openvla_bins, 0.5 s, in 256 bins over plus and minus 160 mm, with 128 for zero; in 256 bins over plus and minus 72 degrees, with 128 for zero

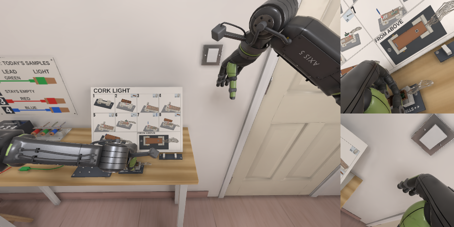R 194 -86 464, 0 86 52, -2 -52 86, 96, tips 15 -12 123, 21 106 124, 4 106 125, -13 107 122, -28 104 102. L -147 207 542, -1 81 59, 14 59 -80, 0, tips 17 -38 105, 19 -52 107, 6 -43 69, -10 -41 60, -22 -40 55. Base. Camera 1276, 0 -86 -52

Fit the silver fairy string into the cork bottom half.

128 128 128 128 128 128 255 128 128 128 128 128 128 128 128 128 128 128 128 128 128 128 128 124 126 128 128 128 1 128 128 128 128 128 128 128 128 128 128 128 128 128 128 128 128 128 128
